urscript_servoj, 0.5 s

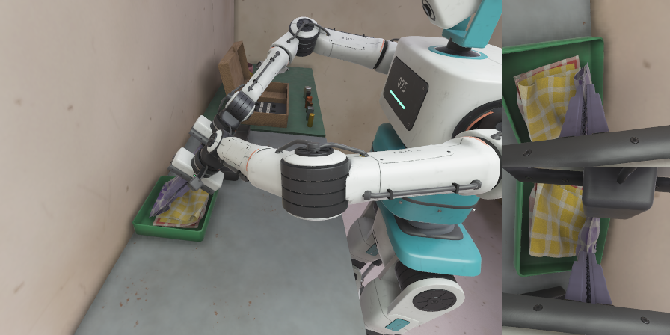R joints 100 10 -122 78 67 -48 -7, 654 -34 117, 59 7 -80, 81 2 59, 2. L joints 87 19 -109 77 -127 47 172, 677 61 92, 62 -13 -77, 78 10 62, 4. Torso joints 390. Base. Camera 408 623 624, 7 -81 -58, -99 -12 4
servoj([1.7454, 0.1748, -2.1363, 1.3674, 1.1645, -0.8293, -0.1277]) # right
rq_move(250) # right
servoj([1.5246, 0.3258, -1.9050, 1.3380, -2.2103, 0.8284, 3.0091]) # left
rq_move(247) # left
set_torso([0.390])
set_base([0.000, 0.000, 0.0000])

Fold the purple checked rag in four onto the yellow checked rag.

servoj([1.7045, 0.1934, -2.1560, 1.4613, 1.1165, -0.8439, -0.0035]) # right
rq_move(246) # right
servoj([1.2692, 0.4133, -1.6860, 1.5046, -2.6163, 0.9722, 3.0196]) # left
rq_move(255) # left
set_torso([0.389])
set_base([0.000, 0.000, 0.0006])
